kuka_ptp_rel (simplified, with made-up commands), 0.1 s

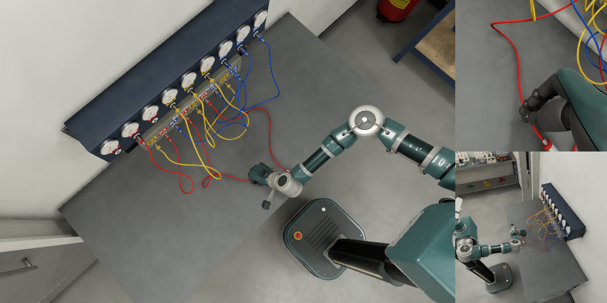R joints 70 2 -117 81 -151 58 -74, 507 168 42, -1 10 -100, 99 13 0, 0, tips 14 40 125, 24 45 124, 6 49 126, -11 43 56, -22 42 51. Torso joints 865. Base. Camera 457 364 1322, 16 -15 -97, -69 -72 0

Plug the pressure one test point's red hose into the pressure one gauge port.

PTP_REL {A1 -0.88, A2 -0.72, A3 -0.28, A4 -1.25, A5 -0.52, A6 -0.35, A7 0.26}
